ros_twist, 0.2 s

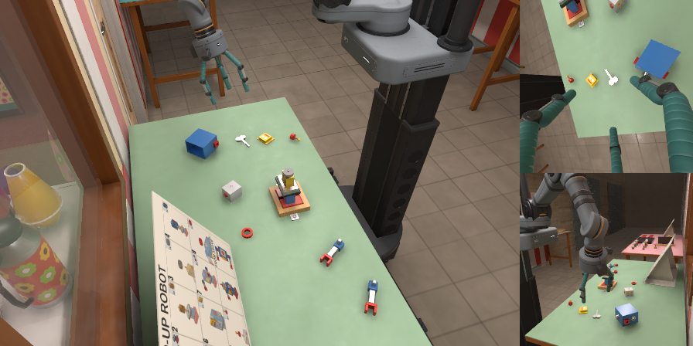R 508 -121 166, -23 30 -92, 90 42 -9, 116. Base. Camera 698 963 881, -18 -69 -71, -96 28 -3

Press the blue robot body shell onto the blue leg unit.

twist: {linear: {x: 0.052, y: 0.009, z: -0.030}, angular: {x: 0.87, y: -0.66, z: 0.15}}
gripper: {position: 0.116}
cmd_vel: {linear: {x: 0.000, y: 0.000}, angular: {z: 0.00}}
